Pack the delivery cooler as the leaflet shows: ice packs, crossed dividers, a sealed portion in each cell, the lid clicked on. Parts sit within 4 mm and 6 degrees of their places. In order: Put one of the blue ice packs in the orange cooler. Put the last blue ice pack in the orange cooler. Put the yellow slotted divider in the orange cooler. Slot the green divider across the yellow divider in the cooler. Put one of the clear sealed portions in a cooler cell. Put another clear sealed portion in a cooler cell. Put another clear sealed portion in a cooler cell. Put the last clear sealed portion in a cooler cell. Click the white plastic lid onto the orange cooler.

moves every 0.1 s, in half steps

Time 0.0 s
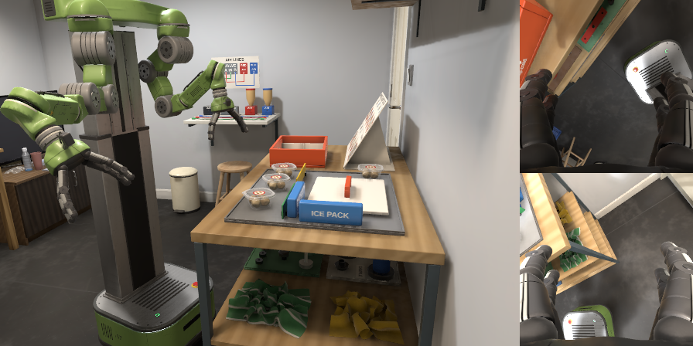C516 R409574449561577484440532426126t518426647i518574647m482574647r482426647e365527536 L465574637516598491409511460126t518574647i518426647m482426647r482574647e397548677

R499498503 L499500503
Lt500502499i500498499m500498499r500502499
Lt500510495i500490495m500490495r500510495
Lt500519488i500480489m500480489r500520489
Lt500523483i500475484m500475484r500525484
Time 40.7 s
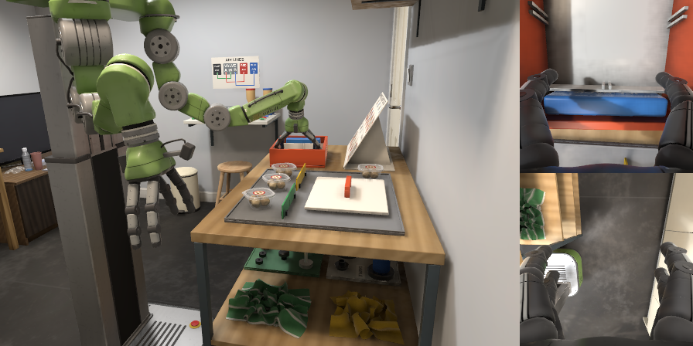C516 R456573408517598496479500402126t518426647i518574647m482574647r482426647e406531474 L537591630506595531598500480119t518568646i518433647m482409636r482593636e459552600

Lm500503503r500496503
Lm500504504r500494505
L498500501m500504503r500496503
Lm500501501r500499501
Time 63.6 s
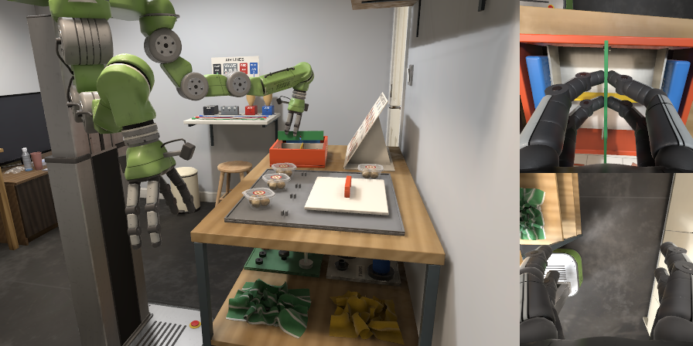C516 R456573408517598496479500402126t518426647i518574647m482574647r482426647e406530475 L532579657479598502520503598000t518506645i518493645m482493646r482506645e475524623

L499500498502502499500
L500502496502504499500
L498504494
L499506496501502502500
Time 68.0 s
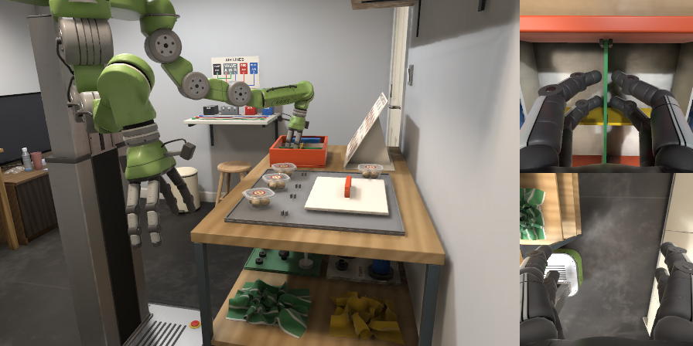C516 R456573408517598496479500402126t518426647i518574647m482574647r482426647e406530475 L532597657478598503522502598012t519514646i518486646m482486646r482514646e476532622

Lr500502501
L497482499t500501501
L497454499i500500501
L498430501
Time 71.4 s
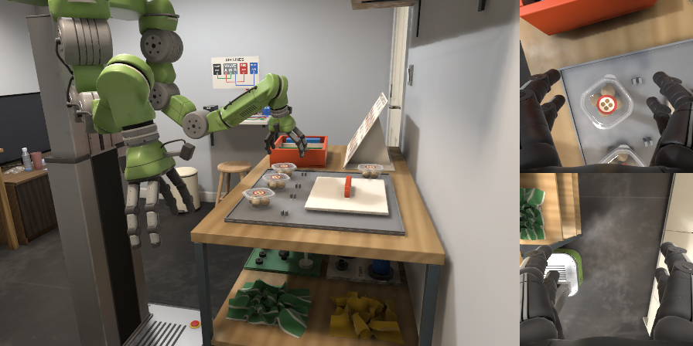C516 R456573408517598496479500402126t518426647i518574647m482574647r482426647e406530475 L522583586518593533587500451112t519564647i518436647m482436646r482564647e444556586

L494506472500516500500
hold
hold
hold
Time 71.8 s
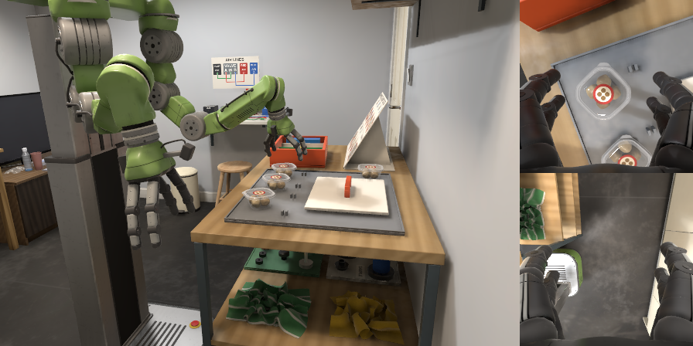C516 R456573408517598496479500402126t518426647i518574647m482574647r482426647e406530475 L522584582521593532583500444112t519564647i518436647m482436646r482564647e442557585

hold
L499500503
L501500504
Le484458508
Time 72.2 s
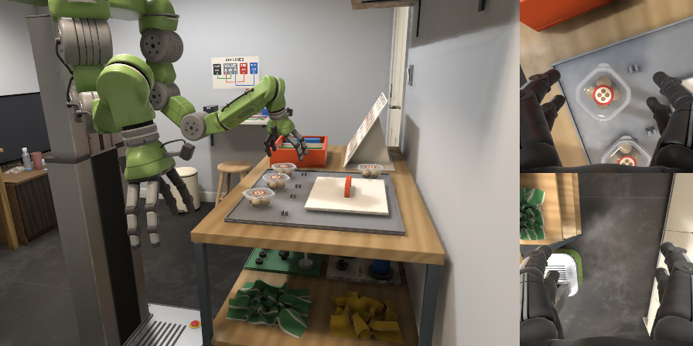C516 R456573408517598496479500402126t518426647i518574647m482574647r482426647e406530475 L522584583521593531583500445112t519564647i518436647m482436646r482564647e443557585

Le481456507
Le481458507
Le481458507
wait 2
Lt500503501i500500501m500496500r500492500
Lt500509498i500491498
Lt500516494i500483494r500492500
Lt500519491i500483493m500498500r500496500
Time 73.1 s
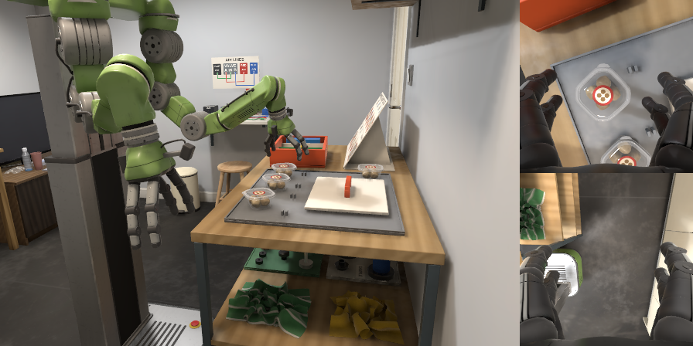C516 R456573408517598496479500402126t518426647i518574647m482574647r482426647e406530475 L522584583521593531583500445122t519570646i518432646m482432646r482557647e443557585

Lt500515492i500483492
Lt500509495i500488494
Lt500505498i500491496r500499500
Lt500503498i500494497
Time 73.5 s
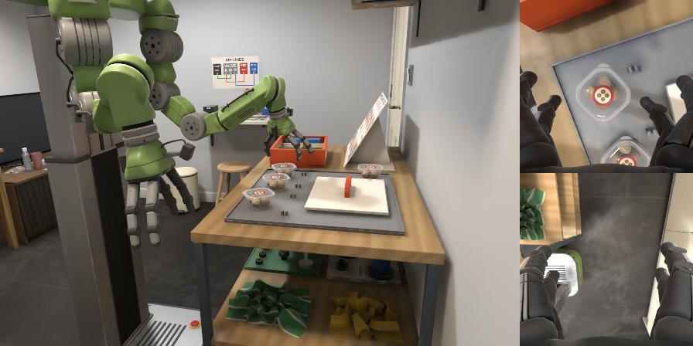C516 R456573408517598496479500402126t518426647i518574647m482574647r482426647e406530475 L522584583521593531583500445126t519588637i518412637m482431646r482555646e443557585

Lt500504498i500495497
Lt500505497i500495497
Lt500505497
Lt500505496i500497498
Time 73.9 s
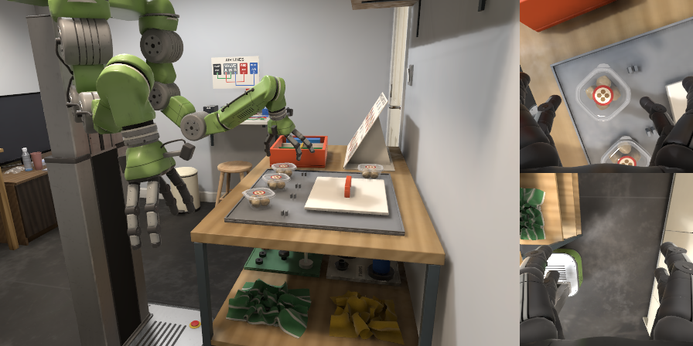C516 R456573408517598496479500402126t518426647i518574647m482574647r482426647e406530475 L522584583521593531583500445126t519594634i518406634m482431646r482555646e443557585

L499502503t500504497i500497499
L499510503t500503498i500497499
L501522502i500497499
L501532502500502500500i500496497
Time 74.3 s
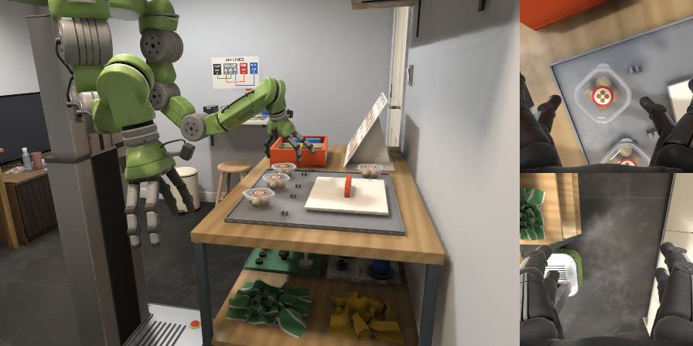C516 R456573408517598496479500402126t518426647i518574647m482574647r482426647e406530475 L523586583520593531583500445126t519598631i518402632m482431646r482555646e442558586

L500538500i500495496
L498532501i500495496
L498524501
L499512503499500498500
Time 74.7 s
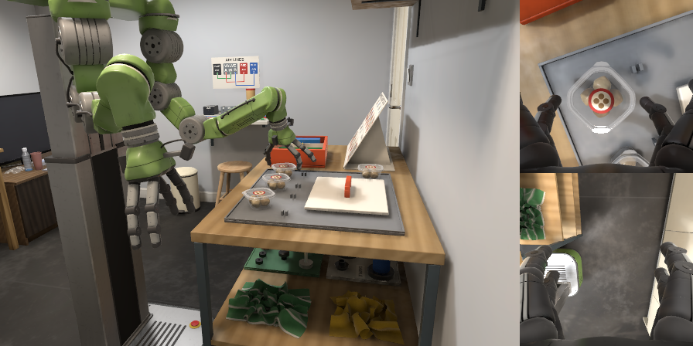C516 R456573408517598496479500402126t518426647i518574647m482574647r482426647e406530475 L523592583521593531583501444126t519598631i518397629m482431646r482554646e441560586

hold
hold
L498500501
Lm500506500r500491500
Lm500514503r500490500
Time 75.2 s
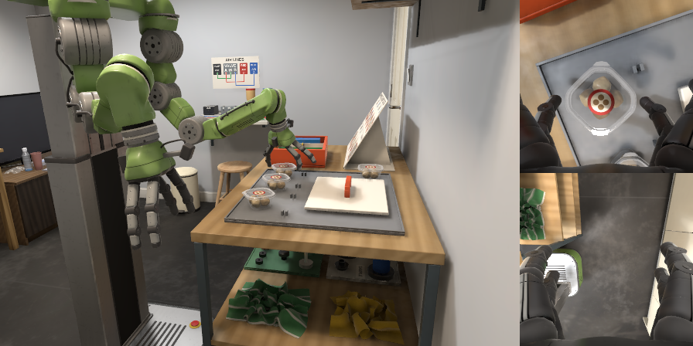C516 R456573408517598496479500402126t518426647i518574647m482574647r482426647e406530475 L523594583521593531583500444126t519598631i518396628m482432646r482553646e440561586

Lm500514503
Lm500514502r500494500
Lm500518502r500490500
Lr500486500
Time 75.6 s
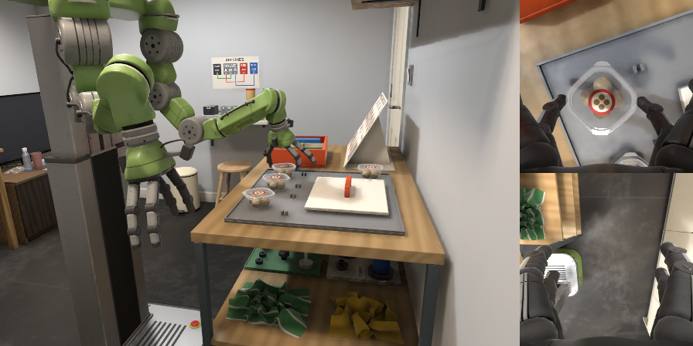C516 R456573408517598496479500402126t518426647i518574647m482574647r482426647e406530475 L523594583521593531583500444126t519598631i518396628m482439648r482549646e440561586

Lr500483499
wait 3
L499476503500498500500
L499450503500494500500
L499420509500482500500
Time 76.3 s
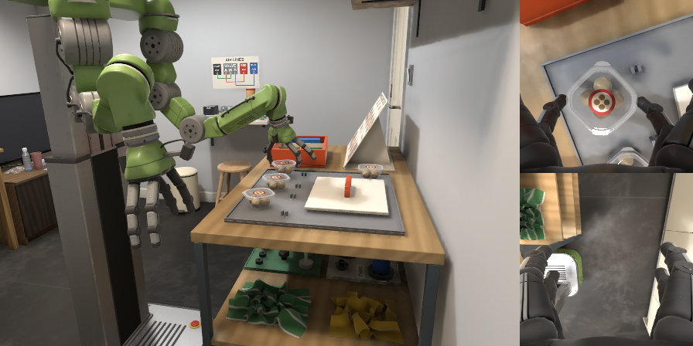C516 R456573408517598496479500402126t518426647i518574647m482574647r482426647e406530475 L523591583521593531583500445126t519598631i518396628m482440648r482549646e442559586

L500408523500468500500
L505422556500456500500
L506446587500450500500
L506470609500446500500
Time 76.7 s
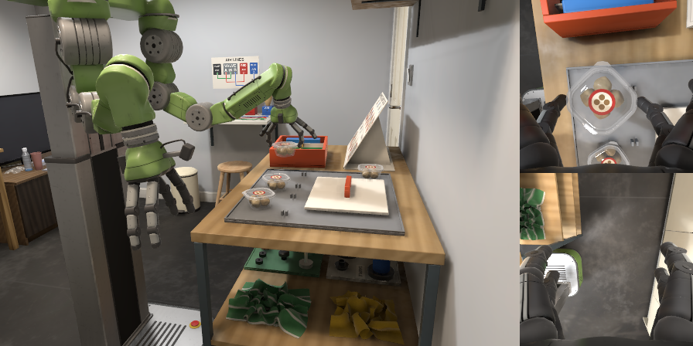C516 R456573408517598496479500402126t518426647i518574647m482574647r482426647e406530475 L524574593511593536596500471126t519598631i518396628m482440648r482549646e448548587

L507482617500444500500
L507490619500442500500
L507494617500442500500
L507500617502442499500
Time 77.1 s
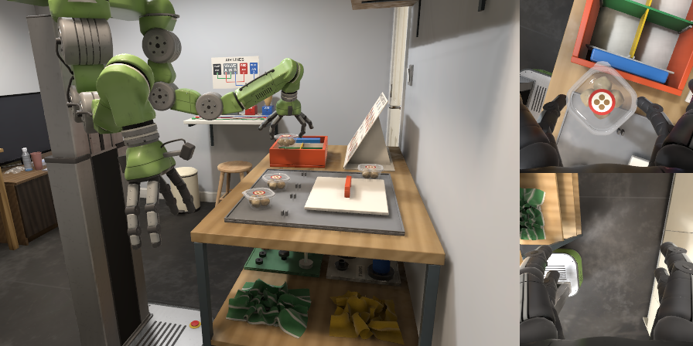C516 R456573408517598496479500402126t518426647i518574647m482574647r482426647e406530475 L525571617495593536599500513126t519598631i518396628m482440648r482549646e456540595

L507506617502446499500
L505512613502452499500
L504514605502460499500
L503514584501470497500
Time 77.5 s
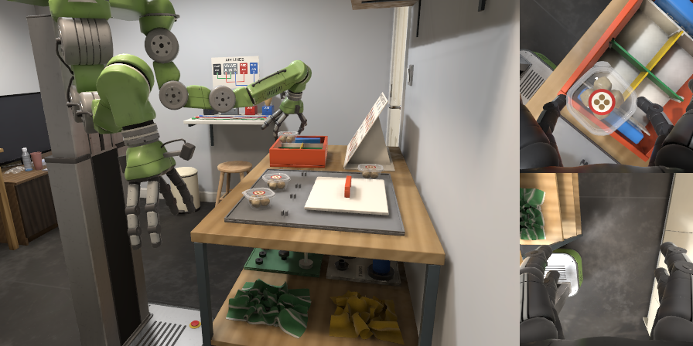C516 R456573408517598496479500402126t518426647i518574647m482574647r482426647e406530475 L526573638483593533590501544126t519598631i518396628m482440648r482549646e464535605

L502510559501482497500
L500504530501492497500
Le496450501
Le495450498
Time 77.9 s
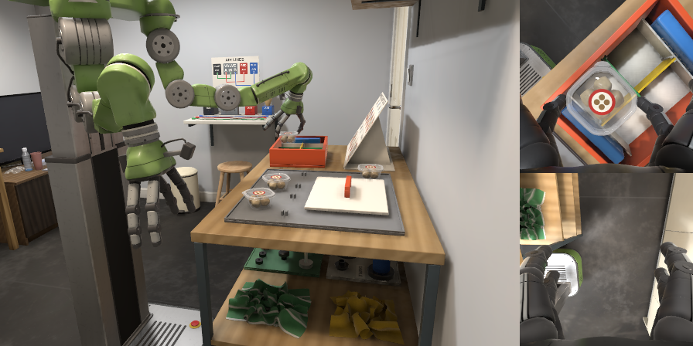C516 R456573408517598496479500402126t518426647i518574647m482574647r482426647e406530475 L527575649479593531584500555126t519598631i518396628m482440648r482549646e467535609

Le494450496
Le495450498
hold
hold
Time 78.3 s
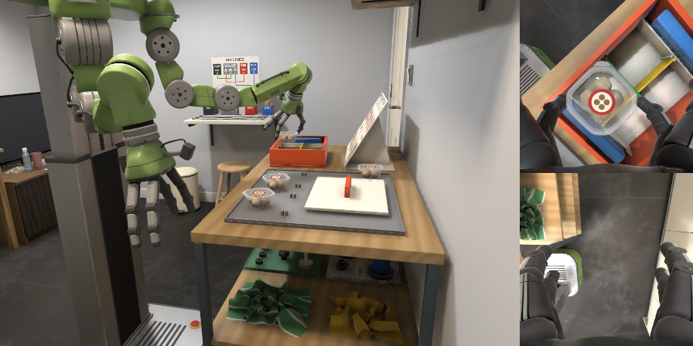C516 R456573408517598496479500402126t518426647i518574647m482574647r482426647e406530475 L527575649480593531584500555126t519598631i518396628m482440648r482549646e467535609

L499500498
Le497448497
hold
Le496448500
Le496448500
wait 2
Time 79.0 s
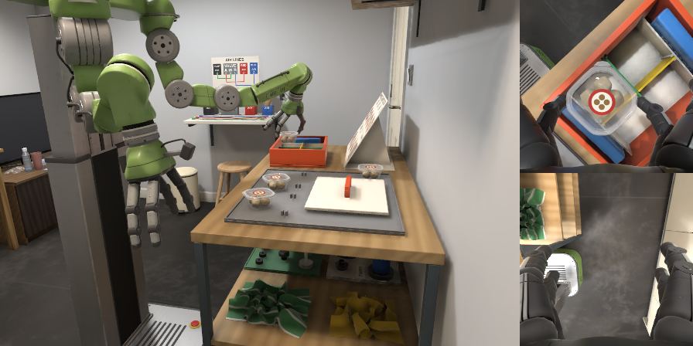C516 R456573408517598496479500402126t518426647i518574647m482574647r482426647e406530475 L527575648480593531584500555126t519598631i518396628m482440648r482549646e467535609

L496510500
L494526500501498502500e499506496
L494540500e497512497
L497548499e493516498
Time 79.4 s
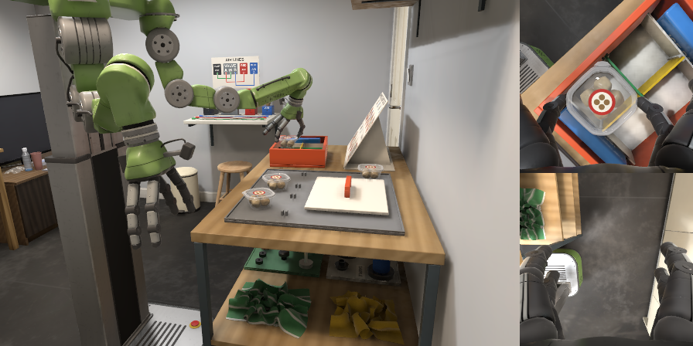C516 R456573408517598496479500402126t518426647i518574647m482574647r482426647e406530475 L526582648479592532583500555126t519598631i518396628m482440648r482549646e466536608

Re502500499 L497554499e495526498
L497548499
L497538499
L498528501
